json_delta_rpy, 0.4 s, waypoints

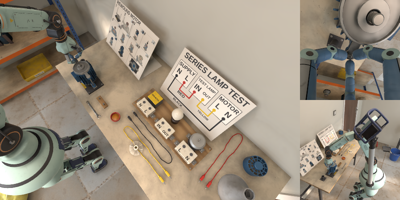R 386 255 156, 0 0 -100, -99 13 0, 13, tips 0 -14 132, 13 7 133, -13 7 133. Base. Camera 328 -475 865, 28 33 -90, 76 -65 0

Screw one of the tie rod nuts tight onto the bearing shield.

{"arm": {"rotation": {"roll": 0.0, "pitch": 0.0, "yaw": -8.7}, "grip": 0.00, "thumb": {"thumb_x": 0.0, "thumb_y": 8.6, "thumb_z": 0.1}, "index": {"index_x": -8.1, "index_y": -4.2, "index_z": 0.2}, "middle": {"middle_x": 7.4, "middle_y": -4.2, "middle_z": 0.2}}}
